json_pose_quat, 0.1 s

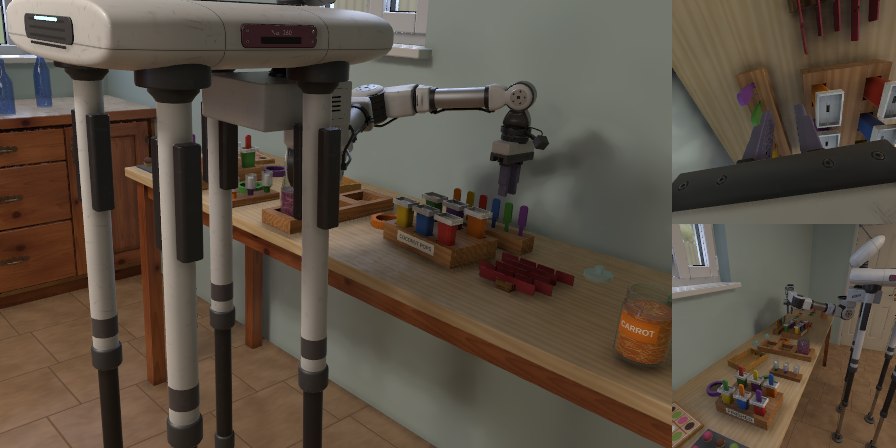R 729 -142 1022, -1 1 -100, -100 2 1, 26. Base. Camera -589 -966 1407, 65 70 -31, 74 -67 4
{"arm": {"position": [0.729, -0.142, 1.022], "rotation": [0.001, 0.700, -0.714, -0.006], "gripper": 0.026}, "base": [0.000, 0.000, 0.000]}

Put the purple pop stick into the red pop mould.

{"arm": {"position": [0.774, -0.154, 1.013], "rotation": [-0.002, 0.708, -0.706, -0.003]}}
